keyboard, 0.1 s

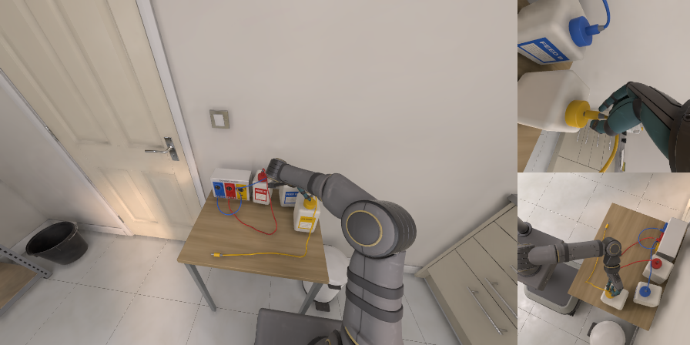R 206 495 476, 49 82 -30, 59 -6 80, 11, tips 13 23 104, 13 56 105, 5 36 61. Base. Camera 699, 0 62 78, 100 0 0

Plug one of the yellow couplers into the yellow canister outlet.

> r2 s1 i2 e2 j2 x1
